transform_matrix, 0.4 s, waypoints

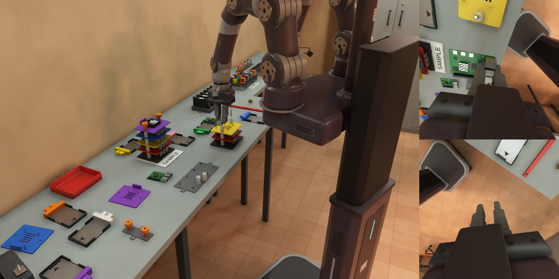R 391 -294 1067, 0 0 -100, 87 -50 0, 21. L 391 124 1023, -1 1 -100, -92 -39 0, 18. Base. Camera -529 978 1604, 67 -57 -47, -66 -75 -4
right matrix: 0.497 0.868 0.001 0.391 0.868 -0.497 0.000 -0.294 0.000 0.001 -1.000 1.067; gripper: 0.021
left matrix: 0.387 -0.922 -0.006 0.391 -0.922 -0.387 0.013 0.124 -0.015 0.000 -1.000 1.023; gripper: 0.018
base: 0.000 0.000 0.000

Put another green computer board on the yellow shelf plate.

right matrix: 0.497 0.868 0.001 0.391 0.868 -0.497 0.001 -0.294 0.001 0.000 -1.000 1.067
left matrix: 0.351 -0.936 -0.005 0.437 -0.936 -0.351 0.006 0.010 -0.007 0.003 -1.000 1.037; gripper: 0.000
